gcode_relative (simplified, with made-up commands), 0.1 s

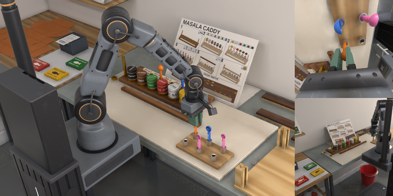R 351 -236 108, 1 -1 -100, -100 1 -1, 13. Base. Camera -656 -1101 1096, 56 62 -55, 70 -71 -9

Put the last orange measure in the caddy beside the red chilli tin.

G91 G1 X0.0 Y0.0 Z1.9 A0.0 B0.0 C0.0 S0.4
